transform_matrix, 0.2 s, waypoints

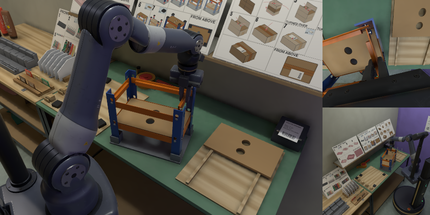R 537 114 250, 0 0 -100, 60 -80 -1, 12. Base. Camera 39 -499 817, 43 66 -62, 85 -53 2
matrix: 0.798 0.603 -0.004 0.537 0.603 -0.798 0.004 0.114 -0.001 -0.006 -1.000 0.250; gripper: 0.012
base: 0.000 0.000 0.000

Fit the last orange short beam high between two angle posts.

matrix: 0.798 0.603 -0.002 0.539 0.603 -0.798 0.004 0.111 0.001 -0.005 -1.000 0.235; gripper: 0.000
